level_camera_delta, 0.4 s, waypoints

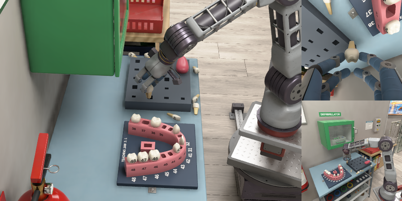R 8 963 1375, -40 86 31, -64 -2 -76, 25, tips 18 -19 147, 18 21 147, -18 11 144, -18 -11 144. Base. Camera 1100, 2 60 80, 100 -3 0

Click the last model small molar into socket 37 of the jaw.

R492505402507458510485t500506498i500491497m500500501r500500501 B500500500
